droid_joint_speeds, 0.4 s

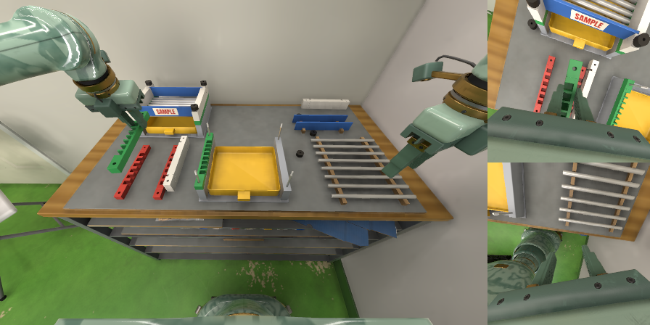R joints 136 71 -102 129 154 -123 81, 374 -299 218, 0 0 -100, 35 -94 0, 50. L joints 117 56 -96 104 119 -102 84, 555 295 179, 27 2 -96, 7 -100 0, 21. Torso joints 246. Base. Head 0 50. Camera 183 1 455, 64 0 -77, 0 -100 0

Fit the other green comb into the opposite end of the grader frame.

[-0.03, 0.00, 0.00, 0.00, -0.03, 0.02, -0.01, 0.55, 0.13, -0.52, -0.04, -0.07, 0.17, -0.04, 0.42, 0.89, 0.007, 0.000, 0.000, 0.000, 0.00, 0.00]
